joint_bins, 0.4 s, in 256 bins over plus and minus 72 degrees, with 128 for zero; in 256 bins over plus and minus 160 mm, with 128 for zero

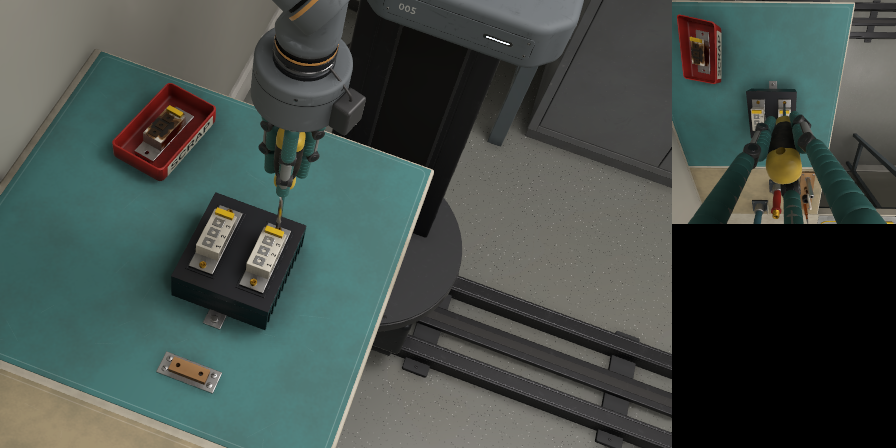R joints 64 -74 24 100 -18 66 -51, 485 -77 1040, -1 0 -100, -69 73 0, 28. Torso joints 811. Base. Camera 1113 77 1915, -55 -7 -83, -33 93 14

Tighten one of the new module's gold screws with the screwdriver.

130 125 129 127 128 128 48 39 128 128 128 128
